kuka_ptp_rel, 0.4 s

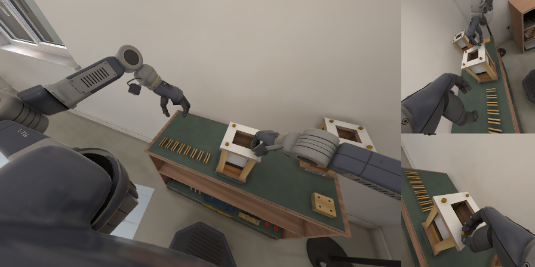R joints 41 95 -96 114 61 -55 54, 460 -51 305, 4 3 -100, 86 52 5, 6, tips 15 35 124, 24 56 125, 5 57 125, -10 43 56, -22 42 51. L joints 78 97 -81 93 124 -73 -48, 445 300 384, 0 0 -100, -48 88 0, 50, tips 15 -14 125, 24 -79 126, 6 -79 125, -10 -40 66, -21 -39 59. Torso joints 677. Base. Camera 104 33 754, 59 27 -76, 41 -91 0

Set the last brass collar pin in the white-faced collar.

R: PTP_REL {A1 -0.06, A2 -1.16, A3 -1.33, A4 -0.31, A5 -1.72, A6 0.68, A7 0.32}
R: GRIP(0.0)
L: PTP_REL {A1 -0.24, A2 0.06, A3 -0.01, A4 -0.30, A5 0.04, A6 -0.09, A7 -0.01}
L: GRIP(50.5)
SET_torso({t1 -0.8})
